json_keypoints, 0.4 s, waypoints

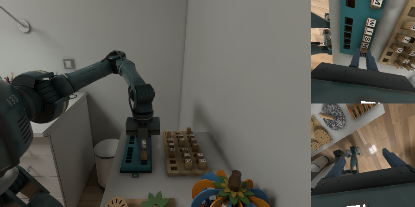R 373 -361 290, 0 0 -100, 0 -100 0, 110. L 411 237 49, 1 -2 -100, 97 26 1, 19. Base. Camera 564 -266 432, -20 91 -36, 97 22 1
{"right": {"points": [372.7, -360.6, 410.0, 372.7, -295.6, 290.0, 372.7, -425.6, 290.0]}, "left": {"points": [409.2, 238.9, 168.7, 429.6, 241.9, 49.0, 392.1, 231.9, 48.6]}, "base": [0.0, 0.0, 0.000]}

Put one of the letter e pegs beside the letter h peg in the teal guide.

{"right": {"points": [372.8, -360.7, 409.9, 372.8, -295.7, 289.9, 372.8, -425.7, 289.9]}, "left": {"points": [409.5, 238.9, 158.1, 425.6, 240.9, 38.3, 396.7, 233.2, 38.0]}}
